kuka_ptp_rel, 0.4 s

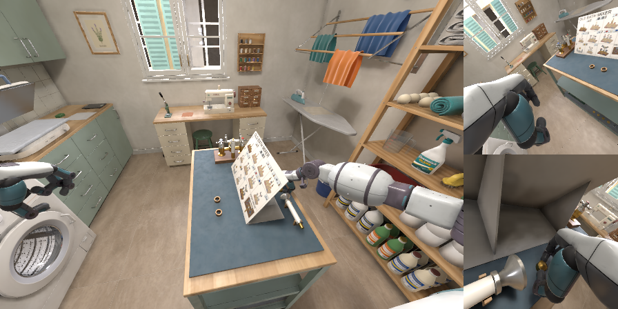R joints 54 65 -66 90 84 -37 -19, 665 -407 9, 1 0 -100, 81 58 1, 9, tips 24 36 133, 26 78 134, 9 54 90. L joints 100 96 -85 130 83 -60 19, 483 421 343, -1 0 -100, -95 30 1, 17, tips 24 -32 133, 25 -85 135, 8 -54 93. Torso joints 561. Base. Camera 124 -16 707, 79 -15 -59, -18 -98 0

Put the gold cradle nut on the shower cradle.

R: PTP_REL {A1 3.57, A2 2.15, A3 -0.56, A4 3.13, A5 0.25, A6 -2.98, A7 2.45}
R: GRIP(0.0)
R: SET_thumb({thumb_x -1.0, thumb_y 1.2, thumb_z -1.0})
R: SET_index({index_x 0.1, index_y -1.3, index_z -0.4})
R: SET_middle({middle_x 0.0, middle_y 0.5, middle_z -5.1})
L: PTP_REL {A1 0.10, A2 0.09, A3 0.11, A4 0.05, A5 0.08, A6 -0.03, A7 -0.05}
L: GRIP(17.3)
